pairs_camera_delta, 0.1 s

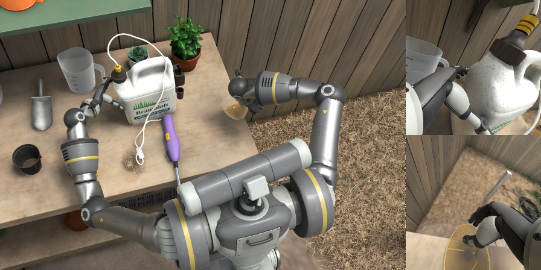R 173 -111 1825, -25 25 94, 96 16 21, 28, tips 13 19 105, 20 59 105, 5 60 105, -8 34 56, -18 33 50. L -279 -147 1677, 88 -5 48, 29 84 -46, 81, tips 14 32 88, 18 -110 90, 3 -111 91, -11 -111 88, -26 -105 71. Camera 1556, 6 -49 -87

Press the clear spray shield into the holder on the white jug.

R: position x=+1 y=-1 z=+1 rotation rx=+0.1 ry=-0.2 rz=+0.1 grip=+1 thumb thumb_x=+0 thumb_y=+0 thumb_z=+0 index index_x=+0 index_y=+0 index_z=+0 middle middle_x=+0 middle_y=+0 middle_z=+0 ring ring_x=+0 ring_y=+0 ring_z=+0 little little_x=+0 little_y=+0 little_z=-1 | L: position x=+4 y=-1 z=+3 rotation rx=+0.2 ry=-0.4 rz=-0.4 thumb thumb_x=-2 thumb_y=+0 thumb_z=+1 index index_x=+0 index_y=+0 index_z=+0 middle middle_x=+0 middle_y=+0 middle_z=+0 ring ring_x=+0 ring_y=+0 ring_z=+0 little little_x=+0 little_y=+0 little_z=+0
